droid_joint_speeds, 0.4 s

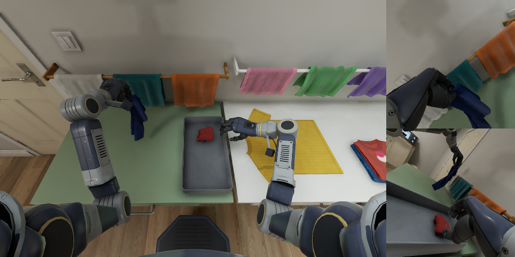R joints 22 18 -2 77 66 -91 -85, 486 -154 953, 17 44 -88, 33 82 47, 37, tips 15 21 124, 21 73 125, 4 73 125, -13 73 122, -28 76 109. L joints 16 22 -1 107 19 -70 -16, 574 263 1108, 42 -3 -91, -90 7 -42, 0, tips 17 -43 122, 21 -59 126, 4 -56 124, -13 -50 122, -27 -53 110. Torso joints 709. Base. Head 0 55. Camera 106 0 1559, 57 0 -82, 0 -100 0

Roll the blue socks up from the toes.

[0.00, 0.00, 0.00, 0.00, 0.00, 0.00, 0.00, 0.61, 0.000, 0.000, 0.000, 0.000, 0.000, 0.000, 0.000, 0.000, 0.000, 0.000, 0.000, 0.000, 0.000, 0.000, 0.000, 0.00, 0.00, 0.00, 0.00, 0.00, 0.00, 0.00, 1.00, 0.000, -0.005, -0.002, 0.000, 0.000, 0.000, 0.001, 0.003, 0.002, 0.000, 0.000, 0.000, 0.000, 0.005, 0.000, 0.000, 0.000, 0.000, 0.000, 0.00, 0.00]
